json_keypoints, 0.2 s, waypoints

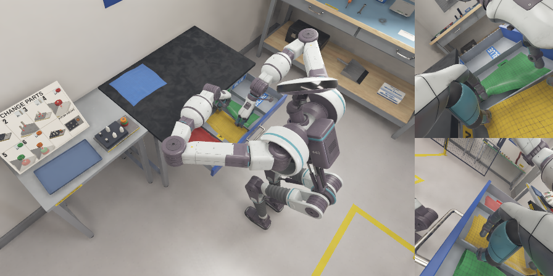R 421 -27 787, 0 1 -100, -1 100 1, 28, tips 21 34 153, 30 82 155, 6 82 155. L 593 -33 788, 1 0 -100, -1 100 0, 27, tips 22 -34 153, 29 -81 154, 6 -82 154. Base. Camera -5 928 2158, 31 -44 -84, -75 -66 7
{"right": {"points": [420.8, -28.4, 906.9, 421.0, -51.3, 786.7, 420.6, -3.2, 787.1], "thumb": [21.3, 33.6, 153.3], "index": [29.9, 82.2, 154.6], "middle": [6.0, 82.1, 154.8]}, "left": {"points": [592.0, -32.2, 908.4, 592.8, -9.1, 788.3, 593.1, -56.5, 788.5], "thumb": [21.5, -33.9, 152.8], "index": [29.5, -81.4, 154.3], "middle": [5.8, -82.1, 154.3]}, "base": [0.0, 0.0, 0.000]}

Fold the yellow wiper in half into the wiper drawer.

{"right": {"points": [424.0, -31.0, 931.9, 424.1, -54.9, 811.9, 424.1, -7.0, 811.9], "thumb": [21.6, 33.1, 153.8], "index": [30.1, 83.0, 154.4], "middle": [6.1, 82.0, 154.9]}, "left": {"points": [592.8, -40.0, 933.4, 592.5, -16.1, 813.4, 592.6, -63.7, 813.4], "thumb": [21.2, -32.9, 153.6], "middle": [5.8, -82.0, 154.4]}}
